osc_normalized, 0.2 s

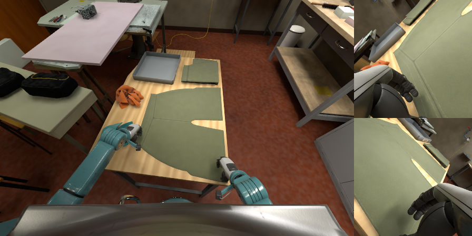R 281 -199 763, 0 0 -100, 100 4 0, 40, tips 15 19 125, 21 74 125, 4 74 125. L 449 204 761, -1 0 -100, -99 13 1, 40, tips 15 -20 124, 21 -74 125, 4 -75 125. Base. Head 0 55. Camera 118 0 1423, 57 0 -82, 0 -100 0

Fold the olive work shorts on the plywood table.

[-0.005, -0.003, -0.009, 0.000, 0.000, 0.000, 0.16, 0.000, 0.000, 0.000, 0.000, 0.000, 0.000, 0.000, 0.000, 0.000, -0.004, -0.001, -0.003, 0.000, 0.000, 0.000, 0.18, 0.000, 0.000, 0.000, 0.000, 0.000, 0.000, 0.000, 0.000, 0.000, 0.000, 0.000, 0.000, 0.000, 0.000]
